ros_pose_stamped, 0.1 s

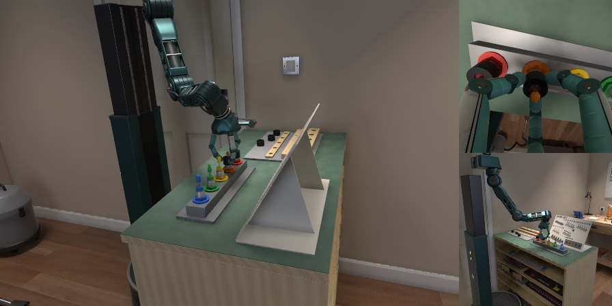R 446 -211 951, 0 0 -100, -26 -97 0, 33, tips 0 -24 153, 22 12 153, -22 13 152. Base. Camera 905 -1141 1332, -41 85 -33, 91 42 -7
pose: {position: {x: 0.4457, y: -0.2114, z: 0.9512}, orientation: {x: -0.992, y: 0.129, z: 0.000, w: 0.001}}
gripper: {position: 0.0335}
thumb: {thumb_x: 0.0000, thumb_y: -0.0245, thumb_z: 0.1528}
index: {index_x: 0.0216, index_y: 0.0125, index_z: 0.1526}
middle: {middle_x: -0.0223, middle_y: 0.0129, middle_z: 0.1525}
base: {forward: 0.0000, left: 0.0000, turn_left: 0.000}

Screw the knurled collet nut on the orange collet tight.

pose: {position: {x: 0.4457, y: -0.2115, z: 0.9502}, orientation: {x: -0.992, y: 0.129, z: 0.000, w: 0.001}}
gripper: {position: 0.0159}
thumb: {thumb_x: 0.0000, thumb_y: -0.0152, thumb_z: 0.1489}
index: {index_x: 0.0109, index_y: 0.0063, index_z: 0.1477}
middle: {middle_x: -0.0111, middle_y: 0.0063, middle_z: 0.1476}
base: {forward: -0.0001, left: 0.0000, turn_left: 0.000}
